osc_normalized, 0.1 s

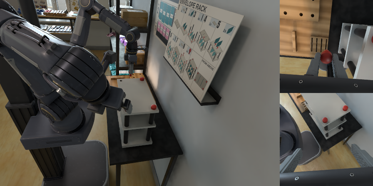R 263 -373 445, 27 52 -81, 89 -46 0, 110. L 410 146 278, 0 0 -100, 2 -100 0, 25. Base. Camera 250 -751 772, 21 78 -59, 98 -19 9

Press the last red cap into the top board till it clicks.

[0.000, 0.000, 0.000, 0.000, 0.000, 0.000, -1.00, -0.068, -0.096, 0.093, 0.000, 0.000, 0.000, 1.00, 0.000, 0.000, 0.000]
